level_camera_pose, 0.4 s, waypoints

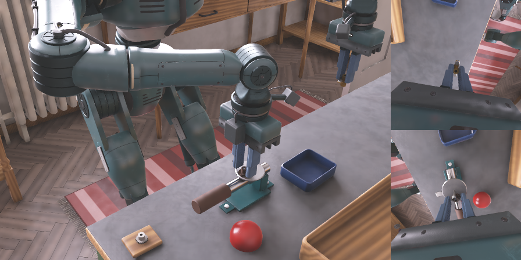R 96 497 598, 0 100 0, 62 0 -79, 24. L 352 433 851, 0 100 0, -62 0 79, 13. Base. Camera 586, 0 57 82, 100 0 0
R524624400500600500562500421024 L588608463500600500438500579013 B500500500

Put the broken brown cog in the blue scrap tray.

R524625400500600500562500421000 L588608463500600500438500579000
